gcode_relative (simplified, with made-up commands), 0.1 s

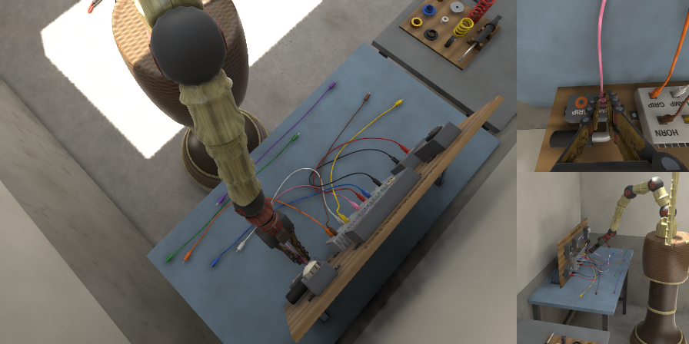R 725 -58 91, 69 15 -71, -21 98 1, 12. Base. Camera 680 -134 1046, -25 12 -96, 55 83 -4

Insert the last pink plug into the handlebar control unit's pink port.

G91 G1 X0.0 Y0.0 Z0.0 A0.0 B0.0 C0.0 S0.2
